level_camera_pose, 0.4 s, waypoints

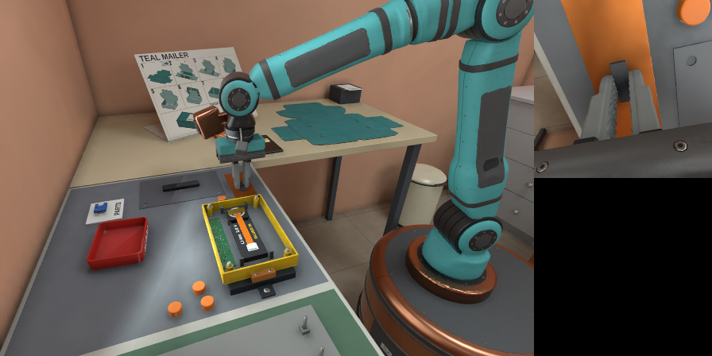R -58 381 647, 0 100 0, -94 0 -34, 13. Base. Camera 395, 1 49 87, 100 -2 0
R485595412500600500406500466013 B500500500

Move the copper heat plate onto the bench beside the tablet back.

R485595412500600500406500466030
